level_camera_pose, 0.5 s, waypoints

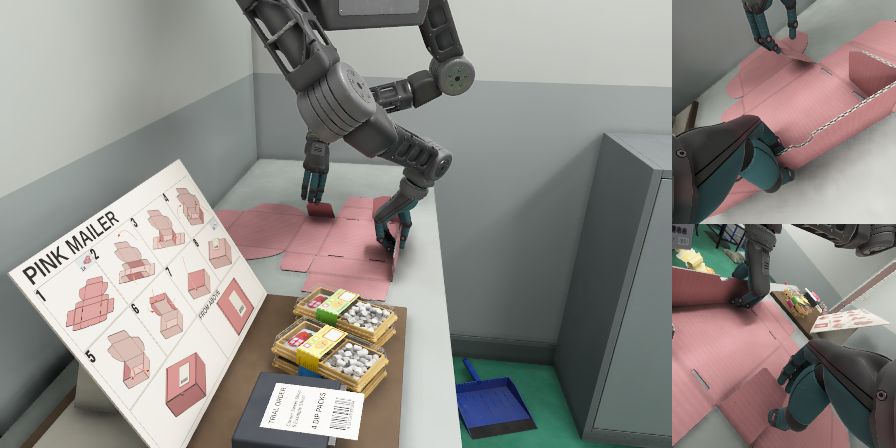R -47 483 1272, -17 98 -6, 3 -6 -100, 33, tips 15 16 124, 22 66 126, 4 62 125, -12 58 122. L 151 538 1111, 23 97 -4, 96 -23 -15, 0, tips 17 -38 123, 21 -51 124, 4 -52 125, -13 -52 122. Base. Camera 1358, 1 40 92, 100 -1 0
R488621568483598494503494400033t500500500i500500500m500500500r500500500 L538634528523597496596477485000t500500500i500500500m500500500r500500500 B500500500

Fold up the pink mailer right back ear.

R488621568483598494503494400019t500505500i499488498m500495500r500499500 Lt503471487i497519489m500503499r501504499
